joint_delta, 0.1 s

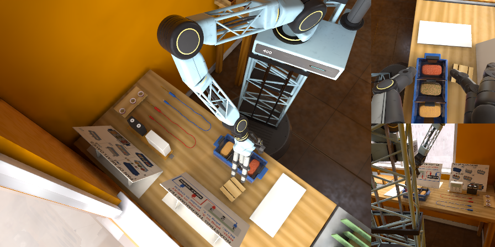R joints 41 71 29 129 -8 -10 -7, 498 64 176, 13 48 -87, 97 -24 1, 83, tips 0 -54 178, 30 123 159, 0 53 181, -30 122 160. Torso joints 890. Base. Camera 950 11 1526, -33 -22 -92, -43 90 -6

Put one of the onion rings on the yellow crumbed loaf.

R500500500500500500500569t500462498i500501498m500536498r500504496 B500500500
